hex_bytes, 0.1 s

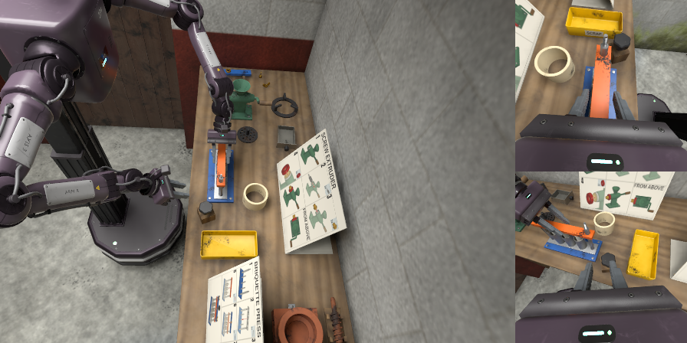R -142 946 519, 65 71 28, 40 0 -92, 31. L -24 1029 714, 3 79 -62, -100 0 -4, 44. Base. Camera 1162, 10 83 54, 99 -12 0

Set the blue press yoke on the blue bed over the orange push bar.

800800800800800800B8B8027FB74A8297FF7C9759800800800
